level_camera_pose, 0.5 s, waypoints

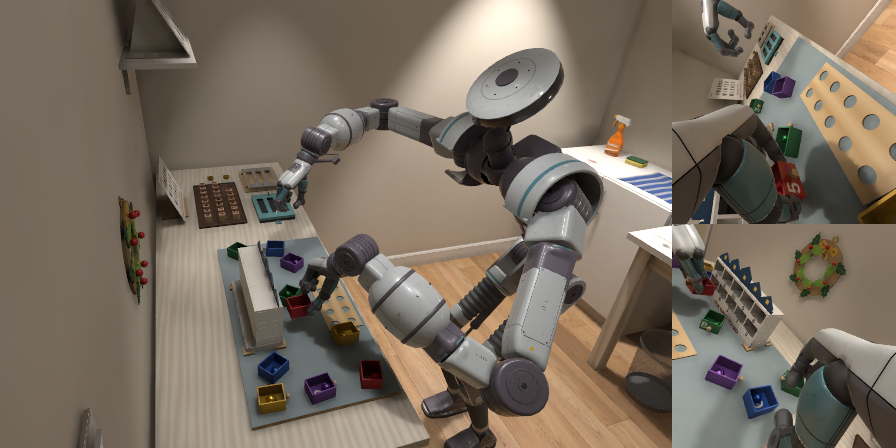R -119 757 1374, -9 99 -11, -65 -14 -74, 18, tips 24 32 133, 25 85 135, 9 55 92. L -35 820 979, -40 90 -17, 39 0 -92, 26, tips 22 -26 153, 23 -89 154, 9 -55 80. Base. Camera 909, 3 51 86, 100 -5 0
R470689593491599489435486426018t500500500i500500500m500500500 L491705495460590483539500408026t500500500i500500500m500500500 B500500500

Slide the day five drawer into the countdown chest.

R470689594491599489435486426018i501500499 L481695521459590485534499406011t502481496i502518496m500499498
